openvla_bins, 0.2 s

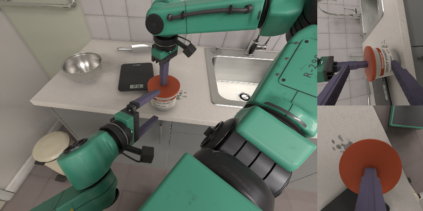R 19 -88 529, -1 64 77, -67 57 -48, 0. L -11 3 424, 52 -41 75, -6 86 51, 80. Camera 453, 0 -66 -75

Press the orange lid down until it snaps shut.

128 128 128 128 128 128 2 128 128 129 128 128 128 255
